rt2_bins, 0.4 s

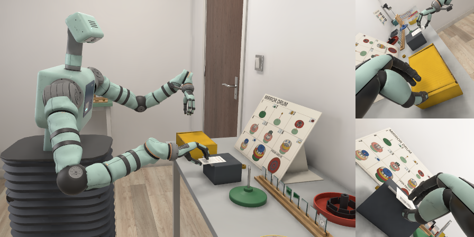R 561 -234 82, 68 14 -72, 70 14 70, 19, tips 13 24 105, 18 55 106, 3 55 105. L 552 214 160, -16 -15 -98, -38 92 -8, 22, tips 13 -22 104, 17 -56 105, 3 -56 105. Base. Camera 383 -1323 515, 8 97 -24, 100 -8 0

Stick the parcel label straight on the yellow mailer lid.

0 128 128 128 128 128 128 247 128 134 128 128 121 128 128 123 128 128 128 128 128 128 128 186 128 128 128 128 128 128 128 128 128 128 128 128
